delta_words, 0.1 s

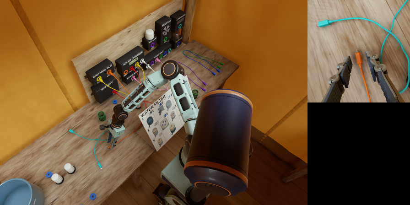R -255 1181 509, -31 92 -22, -59 0 81, 35. Base. Camera 1229, 1 82 57, 100 -1 0

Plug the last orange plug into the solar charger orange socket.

R right 1 down 3 near 1 cw 1 close 13 B500500500
